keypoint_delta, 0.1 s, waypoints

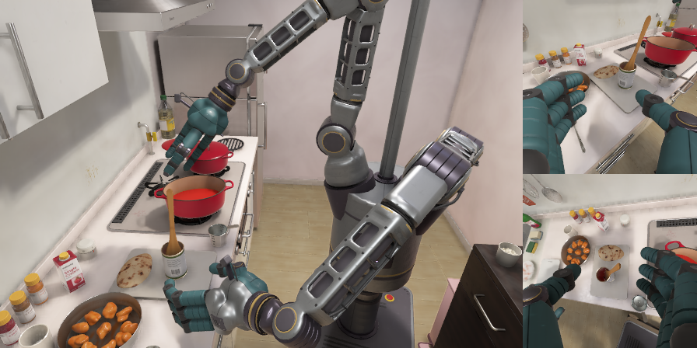R -275 524 996, -61 76 -23, -3 26 97, 120, tips 0 -75 232, 37 73 235, 0 73 235, -37 73 235. L -171 716 668, -69 33 64, 68 0 73, 105, tips 0 68 232, 37 -65 234, 0 -65 234, -37 -65 235. Camera 1763, 0 49 87, 100 0 0

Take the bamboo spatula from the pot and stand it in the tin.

done
